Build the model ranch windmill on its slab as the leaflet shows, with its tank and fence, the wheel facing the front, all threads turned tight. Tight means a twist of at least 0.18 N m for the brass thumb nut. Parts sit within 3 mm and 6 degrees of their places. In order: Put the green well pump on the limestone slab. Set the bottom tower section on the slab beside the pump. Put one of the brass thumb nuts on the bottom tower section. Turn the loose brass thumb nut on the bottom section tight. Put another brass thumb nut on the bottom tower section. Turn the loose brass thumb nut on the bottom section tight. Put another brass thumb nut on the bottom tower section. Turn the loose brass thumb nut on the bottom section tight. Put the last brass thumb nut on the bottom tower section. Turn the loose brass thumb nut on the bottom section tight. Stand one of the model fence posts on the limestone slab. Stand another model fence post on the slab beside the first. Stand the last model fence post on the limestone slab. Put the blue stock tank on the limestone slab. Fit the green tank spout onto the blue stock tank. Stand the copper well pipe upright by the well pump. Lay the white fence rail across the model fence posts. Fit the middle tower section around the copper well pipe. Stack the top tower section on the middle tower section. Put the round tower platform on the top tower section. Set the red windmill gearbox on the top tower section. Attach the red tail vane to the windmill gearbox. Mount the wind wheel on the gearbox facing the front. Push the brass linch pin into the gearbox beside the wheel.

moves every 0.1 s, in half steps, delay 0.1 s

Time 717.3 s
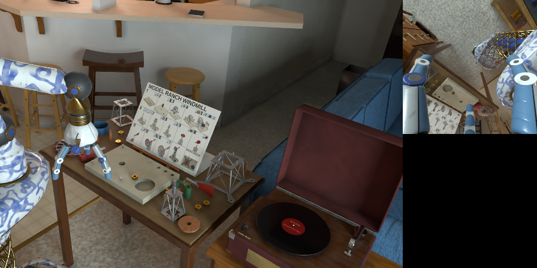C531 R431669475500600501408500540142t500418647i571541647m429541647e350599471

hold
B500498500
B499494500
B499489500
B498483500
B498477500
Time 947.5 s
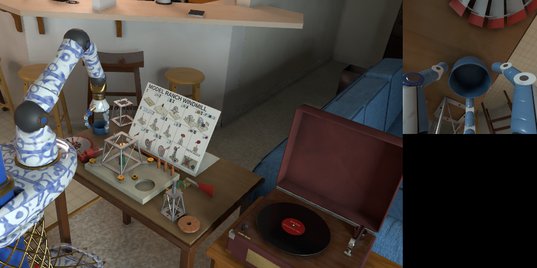C531 R398742663501600501432500573091t500446647i546527647m454527647e393621608

Rt500503500i498499500m502499500
Rt500505500i496497500m504497500
hold
Rt500505500i496497500m504497500
Rt500505500i496498500m504498500
Rt500505500i495498500m504498500
Rt500505500i496498500m505498500
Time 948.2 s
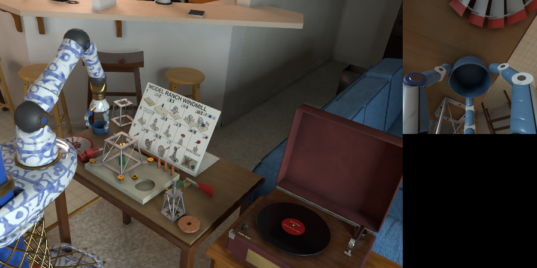C531 R398742663501600501432500573078t500454647i541524647m459523647e393621608

Rt500500499i499500500m501500500
Rt500506499i493496499m508496499
Rt500512498i485491497m515491497
Rt500517497i478487495m521487495
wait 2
R501474497500498500500i480488495m520489495
R506448491
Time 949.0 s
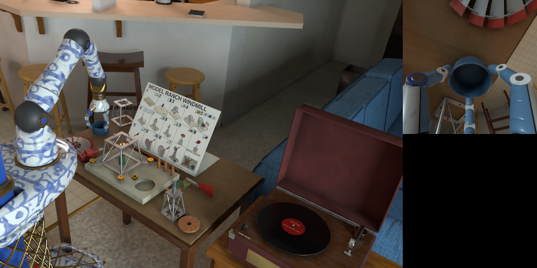C531 R398740663501600501431500573073t500456646i539522647m461522647e393620607

R517430475500496500500
R529424459500494500500
R542422446
R550424441498496501500
R554430439
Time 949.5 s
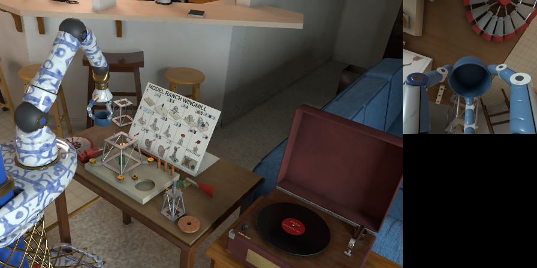C531 R406721652501600501429500570073t500456646i539522647m461522647e395605591

R558434434498498501500
R560440430498498501500
R565446429
R568450427497498499500
R568454427
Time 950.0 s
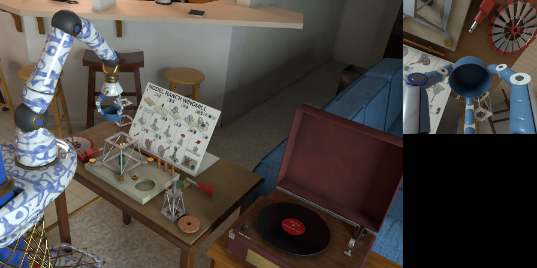C531 R422705633501600501428500569073t500456646i539522647m461522647e395595573

R569458425
R570462424
R570470424
R568476420
R569482417
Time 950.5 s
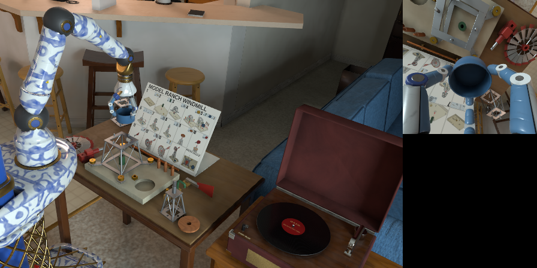C531 R440696612501600501427500569073t500456646i539522647m461522647e393591561

R568490416
R565500415
R561508413
R555518410
R549528408
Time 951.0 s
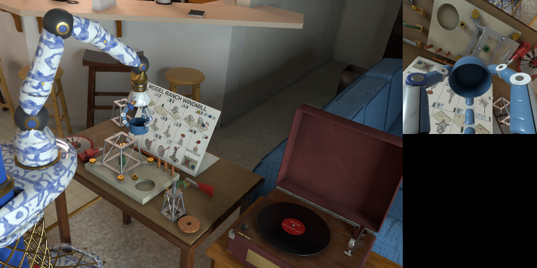C531 R457697588501600500427500569073t500456646i539522647m461522647e397591554

R543540410499504498500
R536550414
R527562418499504498500
R517572421
R510580433500504500500
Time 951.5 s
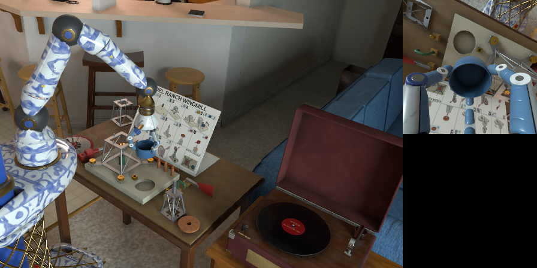C531 R465712565501600500429501571073t500456646i539522647m461522647e407595549

R503584444500506500500
R499578461
R497570476499504498500
R498556489
R498540497499502498500m521490495
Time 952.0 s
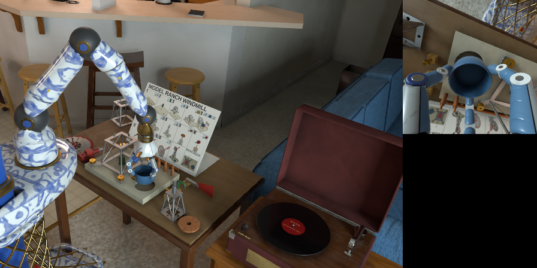C531 R465732555500600500432500573073t500456646i539522647m461522647e420603547

R499520498
hold
hold
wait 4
R500500500
R502504499503500501500
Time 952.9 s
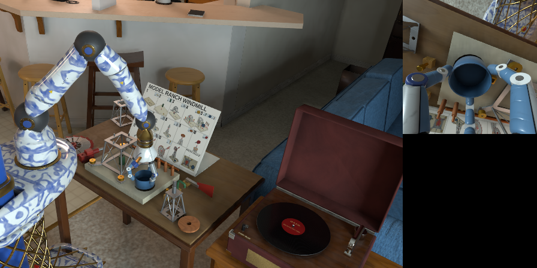C531 R465734555501600500432501573073t500456646i539522647m462522647e421604548

R503506498504500500500
R502506499
R499506498502500499500
R499504498502500499500
R499502498
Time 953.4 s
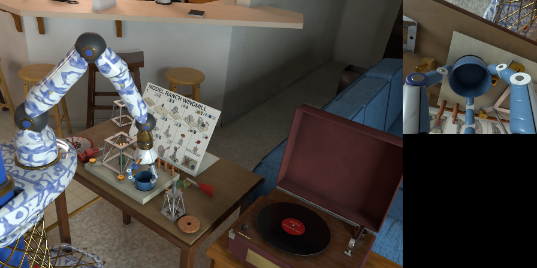C531 R466736554501600502432500573073t500456646i539522647m462522647e422605546

R499500498
R499500498498500501500
R499502498
R501502502497500502500
R501502502496500500500
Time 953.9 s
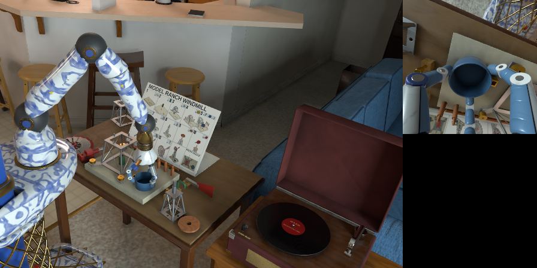C531 R466736554501600501432500574073t500456646i539522647m461522647e423605546

R499504503
R499506503497500499500
R501508502498500501500m520489495
R501508502
R500506500
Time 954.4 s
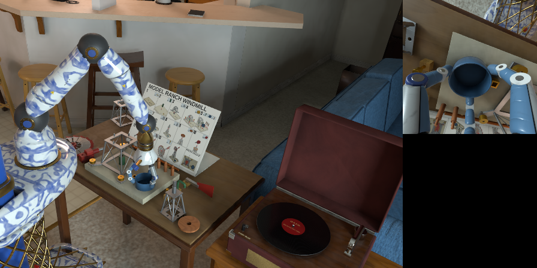C531 R466738555500600499432501574073t500456646i539522647m461522647e424607548

R500506500
R500504500
R500502500
hold
hold
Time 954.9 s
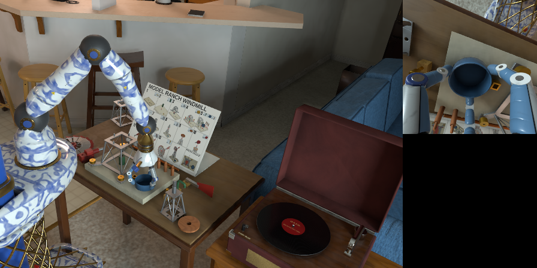C531 R466739555500600499432501573075t500455646i540523647m461523647e425607548

Rt500512498i485491497m515492497
Rt500504499i495497499m505497499
Rt500499500i501500500m499500500
Rt500499500i501501500m499501500
Rt500498500i501501500m499501500
Rt500498500i501501500m498501500
Rt500494500i504503500m495503500
Ri505503500
Ri503502500
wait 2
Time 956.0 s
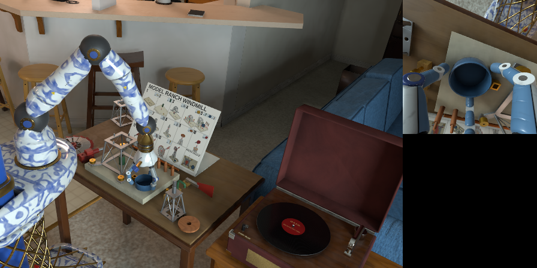C531 R466739555500600499432501573088t500448647i545526647m455526647e425607548

hold
R500496500
R500486500
R500474500
R500472500
R500478500
R500488500
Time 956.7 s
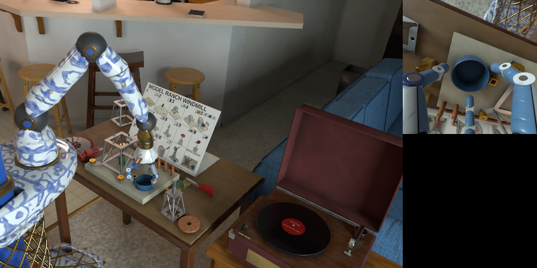C531 R466734555501600499432501573088t500448647i545526647m455526647e421604548

hold
hold
hold
R513480499500508500500t500506500i495497500m505497500
R529462498499518503500t500511500i490495500m510495500
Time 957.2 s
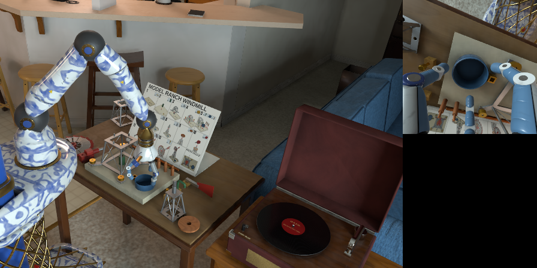C531 R467732555500600499434501575087t500449647i545526647m455526647e420603548

R548458498500532504500t500512500i490494500m510494500
R566462499500546504500t500512500i490494500m510494500
R574470501499556503500t500512500i490494500m510494500
R576476505499562503500t500512500i489494500m511494500
R572488507499562503500t500512500i489494500m511494500
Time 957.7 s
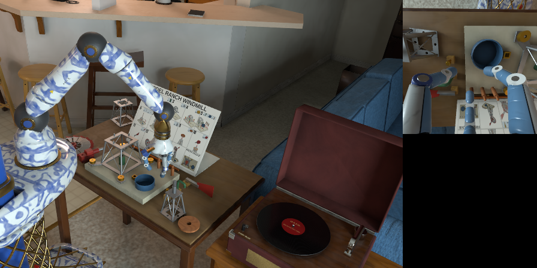C531 R483722554497600500472499596051t500468647i530517647m471517647e425607550

R567500506499562503500t500512500i489494500m511494500
R554510504501558502500t500502499i497498499m503498499
R542516503501550502500t500507497i491495496m509495496
R528518499500542500500t500503500i496498500m504498500
R516522499500534500500t500504500i495497499m505497499
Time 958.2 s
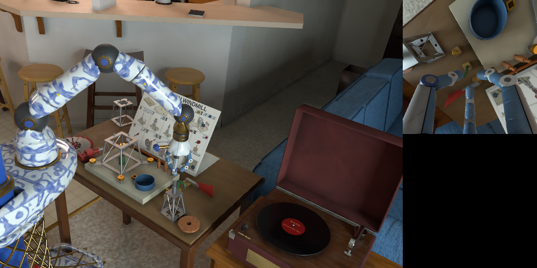C531 R497725555494600503522499598025t500480645i518510645m482510645e433617553

R507524500501522497500t500507497i491495496m509495496
R503526501t500499501i501500501m499500501
R500516500500502500500t500503499i496498499m504497499
Rt500496502i504502503m495502503
hold
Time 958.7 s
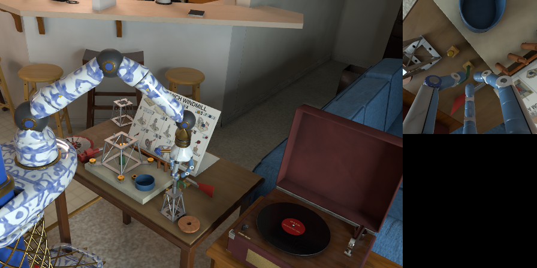C531 R498729555495600503532498595018t500483645i514508645m486508645e435620554

Rt500497502
R500500500t500499501i502501501
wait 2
R503514498500500504500
R506528494501502506500
R507536496501502506500
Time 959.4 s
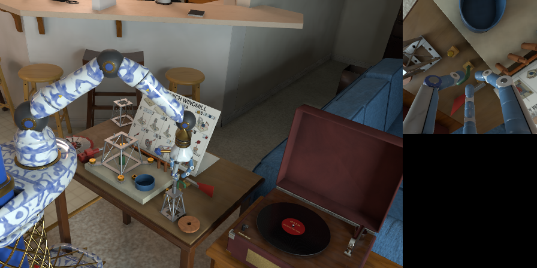C531 R498731555493600504532499595024t500480647i517510646m483510646e438623553

R502534499
R498530501
R498522501
R497512499
hold
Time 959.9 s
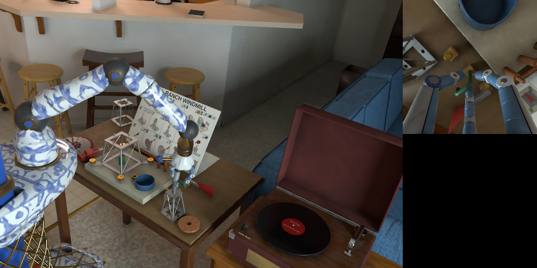C531 R498739555491600504532499595024t500480647i517510646m483510646e441627553

R500500500
hold
Rt500503500i498499500m502499500
Rt500505500i496498500m504498500
Rt500505500
Rt500505500i496497500m504498500
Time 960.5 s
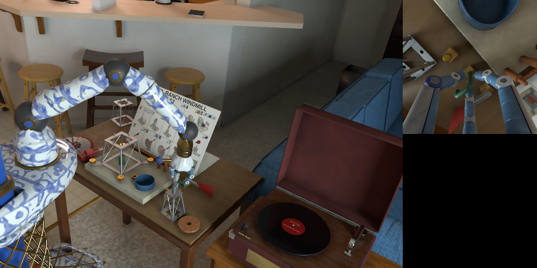C531 R498740555491600504532499595019t500483647i515509647m485508646e441627553

Rt500505500i496497500m504498500
Rt500505500i496497500m504498500
Rt500505500i495498500m504498500
Rt500505500i495498500m504498500
Rt500503498i496498498m504498498
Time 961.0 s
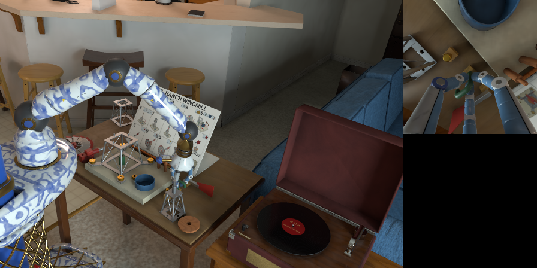C531 R498739555491600504532499595008t500490647i510506647m489506647e441627553

Rt500509494i488493492m512493492
Rt500515491i481489486m519489487
Rt500517490i479488485m521488485
Rt500516491
hold
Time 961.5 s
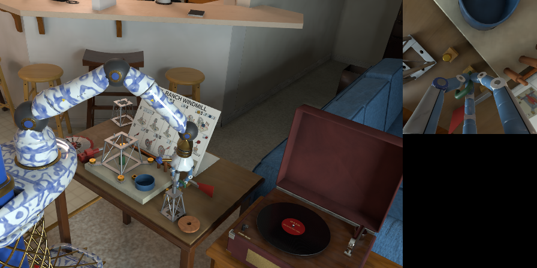C531 R498740555491600504532499595004t500491646i509505646m490506646e441627553

hold
R500476500
R496454500
R479444504499502498500
R460446508499502498500
R435446512498500497500
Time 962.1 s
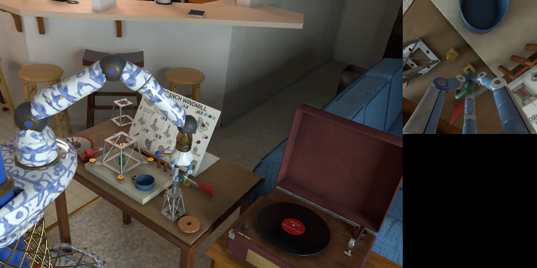C531 R495730555492600504533499594004t500491646i509505646m490506646e434618554

R413450516497500495500
R398456518497500495500
R394468519498500497500
R396484518498500497500
R397498517497500495500
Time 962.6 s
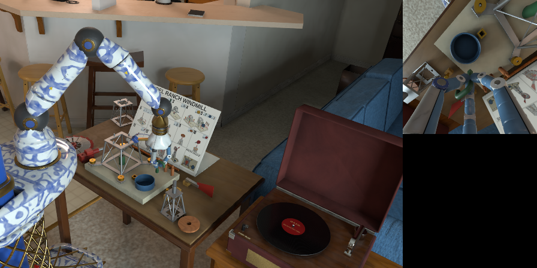C531 R471720560498600502533499594004t500491646i509505646m490506646e413599555

R414516513
R435532509497498499500
R466538507497498499500
R488534503
R498522501500500500500
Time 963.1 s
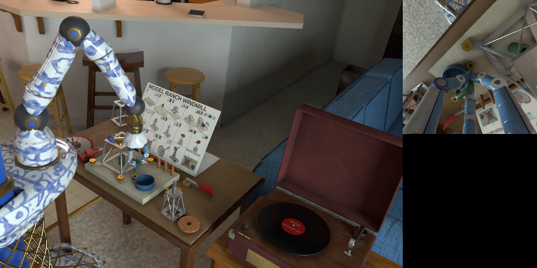C531 R454726563501600500532500595004t500491646i509505646m490506646e409597558

hold
hold
R500498500
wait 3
R497502499502502499500
R496506498504504495500
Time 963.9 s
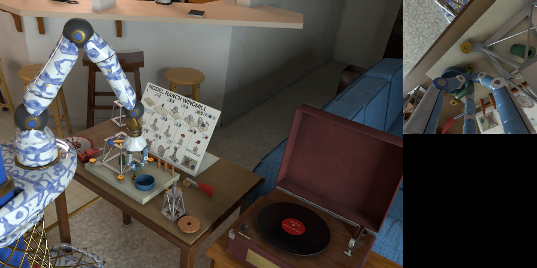C531 R454728563501600500533499595004t500491646i509505646m490506646e410598558

R495506496505506492500
R493506497502502492500
R496504500502500492500
R498504501
R497502499
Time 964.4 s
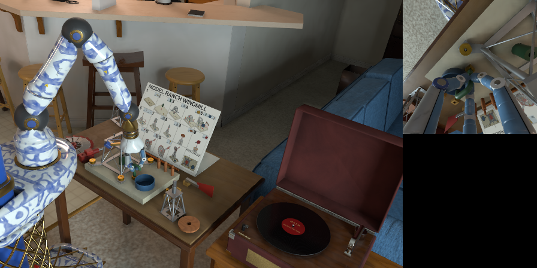C531 R453730563508600503535495594004t500491646i509505646m490506646e409597556

R497502499499500503500
R497500499500500504500
R500502500500500507500
R503502501498500508500
R506502501496500509500i479490486
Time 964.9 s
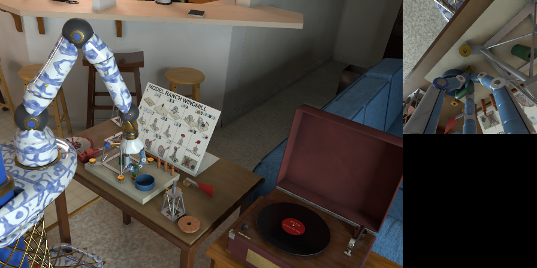C531 R453730563504600503535496594004t500491646i509505646m490506646e411598557

R506506501499500510500
R506508501500500507500
R504508500499500506500
R502508499
R500508500
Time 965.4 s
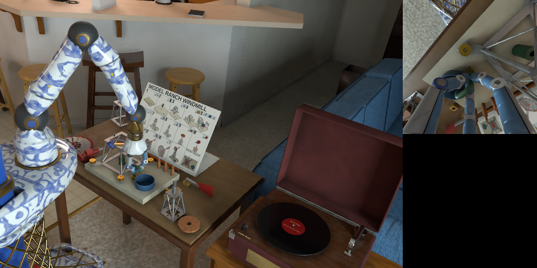C531 R454732563497600501535500594004t500491646i509505646m490506646e414601558

R500506500
R500504500
hold
hold
R500500500t500512493i483491489m517490489
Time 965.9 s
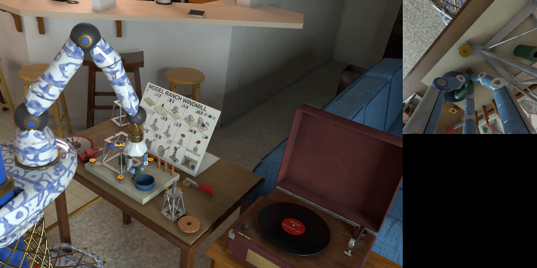C531 R454734563497600501535500594004t500491646i509505646m490506646e415601558

Rt500505498i493497497m507496497
Rt500499500i501500500m499500500
Rt500499500i501501500m499501500
Rt500498499i501501499m499501499
Rt500498499i501501499m499501499
Rt500494500i504503500m496502500
Rt500492500i507504500m493504500
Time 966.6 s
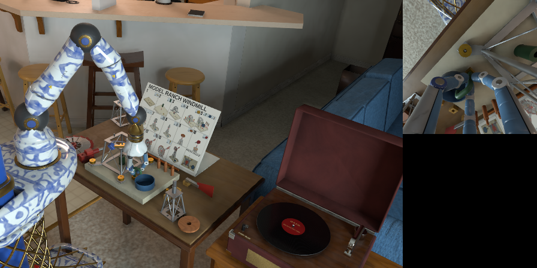C531 R454734563497600501535500594010t500488646i511506646m488507646e415601558

Rt500493501m495503501
Rm498501500
hold
hold
R500496500
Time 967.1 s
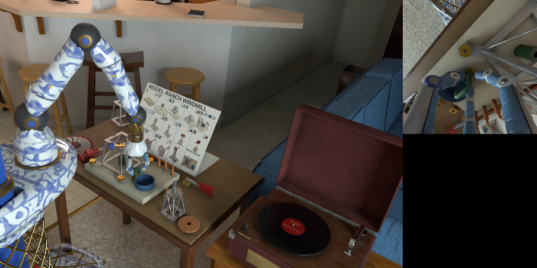C531 R454734563497600501535500594024t500480647i517510646m483510646e415601558

R500478500e482488504
R502456499
R506444501500498500500
R512444504500496500500
R528452523502486499500
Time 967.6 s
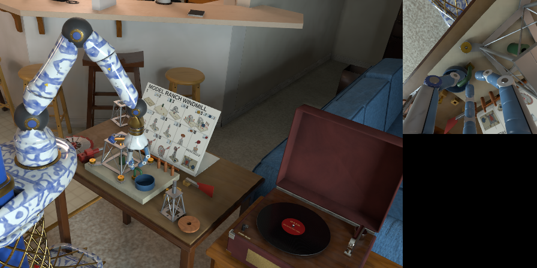C531 R455723563498600501534500594024t500480647i518510646m483510646e408596557

R545460543501476497500
R555476562502470496500
R557490577504466495500
R555502586503464493500
R549510587503464493500
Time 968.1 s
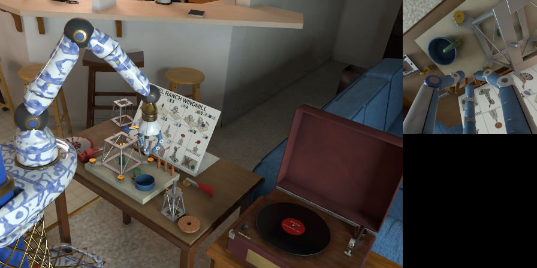C531 R468717578500600502510498599024t500480647i518510646m483510646e410598560

R542522582503464493500
R535532575503462493500
R525546562505464492500
R516558549505466492500
R510566531503470493500
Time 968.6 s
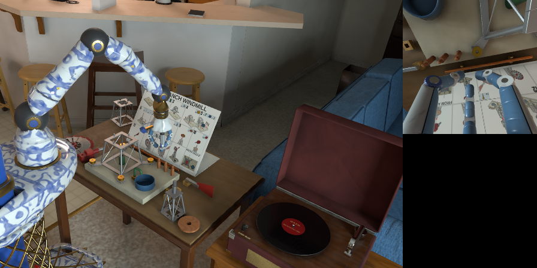C531 R478727599504600505473496596024t500480647i518510646m483510646e422610569

R503568517504476495500
R499558506502486496500
R497544499501494497500
R497522499
hold
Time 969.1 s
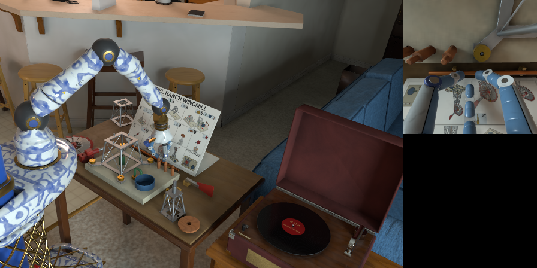C531 R479740601506600507461496592024t500480647i518510646m483510646e428617572

R500500500
hold
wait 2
R499516498
R501530497501498502500
R502532499
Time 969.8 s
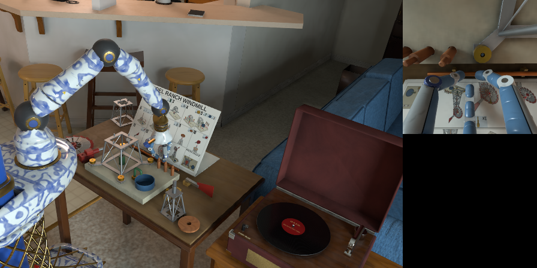C531 R479742601506600507461496592024t500480647i518510646m483510646e430619572

R501524502
R498514501m499501501
Rm497502502
Rm495503502
Ri500500501
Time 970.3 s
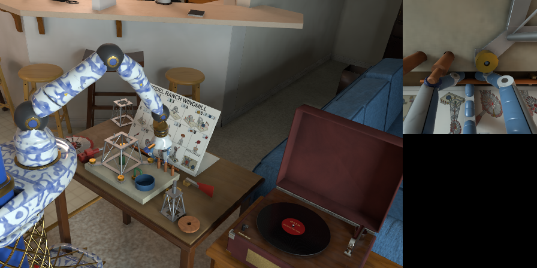C531 R479746601506600508460495592021t500480647i517510646m486508646e431621572

Rt500503500i499499501m499501502
Rt500505500i497498500m502499501
Rt500505500i496497500
Rt500505500i495497500m499501500
Rt500506500m499501500
Rt500506500i500500499
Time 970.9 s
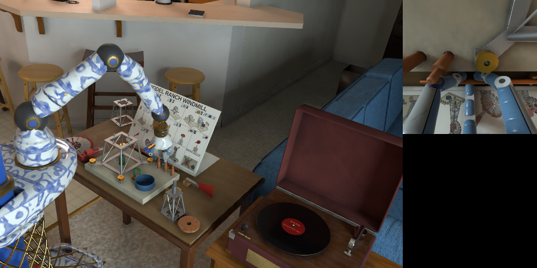C531 R479747601506600507460495592015t500485647i514508647m487508647e431621572

Rt500507499i501501499
Rt500508499
Rt500508498
Rt500506497i496498499m504497498
Rt500510493i489494494m511493494
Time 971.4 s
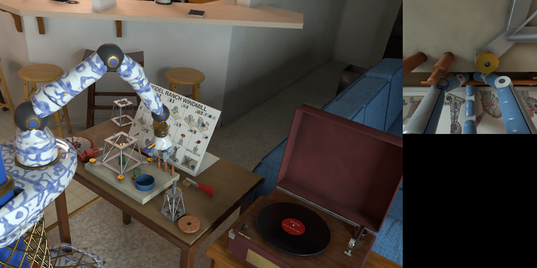C531 R479747600506600507460496592013t500490648i514508646m486509647e431621572

R502500503t500515491i483490491m517489490
Rt500515491i485492491m518489489
hold
Ri490496495
hold
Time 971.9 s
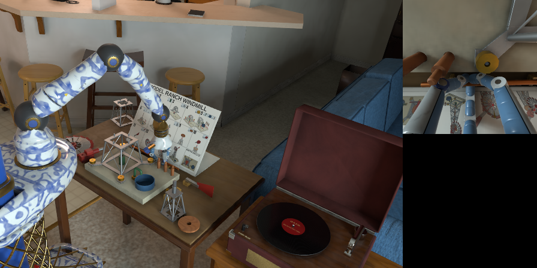C531 R479747600505600507461496592004t500492646i507502642m487509646e431621572

hold
R501476502
R501452502
R497438499498502497500t500511494i493498496m514490492
R494432499493502493500t500509495i494499497m512491493
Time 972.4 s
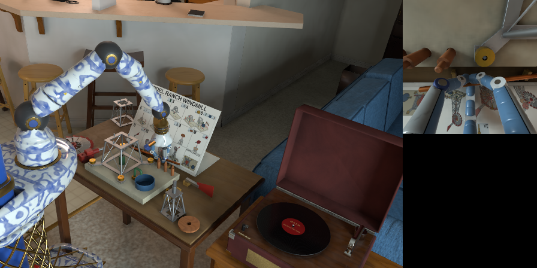C531 R479740601506600507461496592004t500493646i507502643m487509646e427616571

R485418498486504485500t500510495i492498496m514490492
R476404496480506479500t500512493i491497494m516489490
R465392493474506474500i490496494m517488490
R460386492472508470500
R454382491469508470500
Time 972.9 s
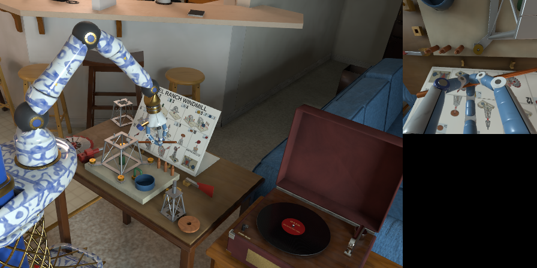C531 R473715599524597491466517593004t500493646i507502642m487509646e402600576

R449382489467508469500
R446386489465508466500
R443386488462508462500
R442390486460508461500
R438394484458508458500
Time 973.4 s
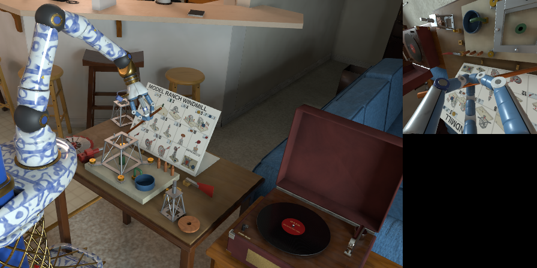C531 R459684595549579463483551584004t500493646i507502642m488509646e378591571

R433402483455506455500
R427416481452506452500
R430440482452504452500
R437466485457502456500
R449490487464502461500
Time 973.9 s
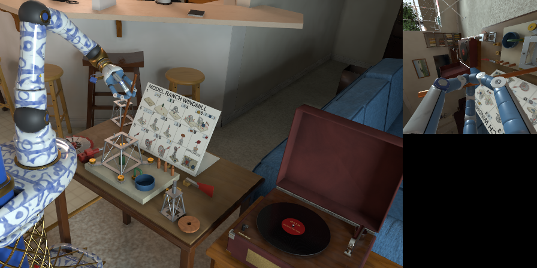C531 R441662590570534438513581558004t500493646i507502642m488509646e369591573

R463508490471502468500
R480520494479500478500
R492522498487500487500t500510494i492498496m513489491
R496514498t500508496i495499498m511491493
hold
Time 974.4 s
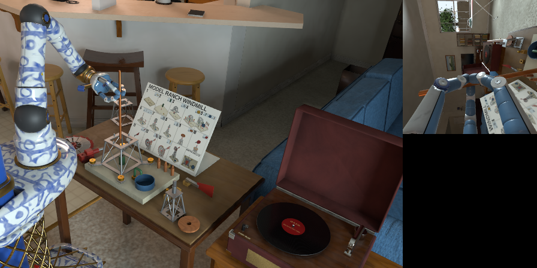C531 R435664588575505434531586541004t500493646i507502642m487509646e366597586

hold
hold
hold
hold
hold
R503510501508500502500
